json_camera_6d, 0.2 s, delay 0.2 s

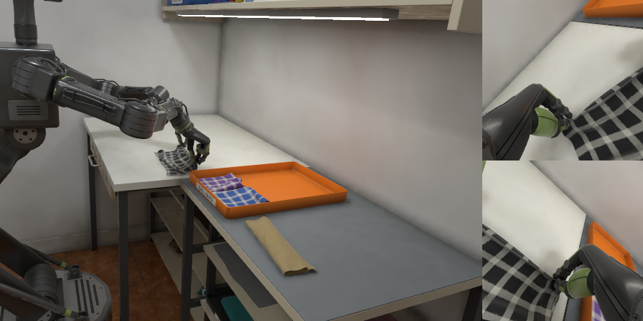R -161 -1 1524, -6 95 29, 91 -7 42, 0, tips 15 37 125, 25 49 125, 8 52 126, -10 41 57, -22 41 52. L -240 -71 1726, -8 95 31, -95 2 -30, 0, tips 14 -39 125, 25 -49 125, 5 -51 125, -10 -43 56, -22 -42 51. Base. Camera 1318, 7 -95 -30
{"right": {"position": [-0.161, -0.001, 1.524], "rotation": [-0.421, -0.290, 0.860, 0.905, -0.074, 0.418], "gripper": 0.000, "thumb": [0.015, 0.037, 0.125], "index": [0.025, 0.049, 0.125], "middle": [0.008, 0.052, 0.126], "ring": [-0.010, 0.041, 0.057], "little": [-0.022, 0.041, 0.052]}, "left": {"position": [-0.240, -0.071, 1.726], "rotation": [0.293, 0.315, -0.903, -0.953, 0.019, -0.302], "gripper": 0.000, "thumb": [0.014, -0.039, 0.125], "index": [0.025, -0.049, 0.125], "middle": [0.005, -0.051, 0.125], "ring": [-0.010, -0.043, 0.056], "little": [-0.022, -0.042, 0.051]}, "base": [0.000, 0.000, 0.000]}

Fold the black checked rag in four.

{"right": {"position": [-0.182, -0.047, 1.505], "rotation": [-0.451, -0.289, 0.845, 0.891, -0.087, 0.446], "gripper": 0.000, "thumb": [0.017, 0.062, 0.115], "index": [0.021, 0.040, 0.121], "middle": [0.005, 0.041, 0.121], "ring": [-0.010, 0.042, 0.056], "little": [-0.021, 0.042, 0.051]}, "left": {"position": [-0.266, -0.117, 1.704], "rotation": [0.313, 0.319, -0.895, -0.946, 0.027, -0.322], "gripper": 0.000, "thumb": [0.017, -0.062, 0.116], "index": [0.021, -0.038, 0.121], "middle": [0.005, -0.041, 0.120], "ring": [-0.011, -0.044, 0.056], "little": [-0.022, -0.042, 0.051]}, "base": [0.000, 0.000, 0.000]}
